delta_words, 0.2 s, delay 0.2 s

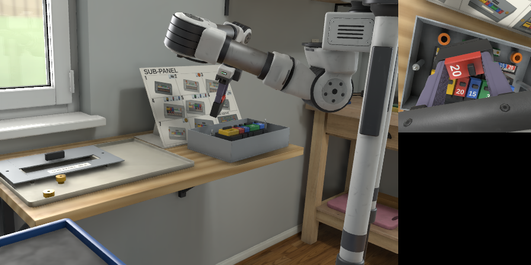R 81 219 1393, -19 94 29, 32 -22 92, 43. Base. Camera 407, 1 24 97, 100 -4 0

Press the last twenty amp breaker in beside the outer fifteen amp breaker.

R right 97 down 1 away 38 tipnear 2 ccw 35 tipright 14 close 10 B500500500
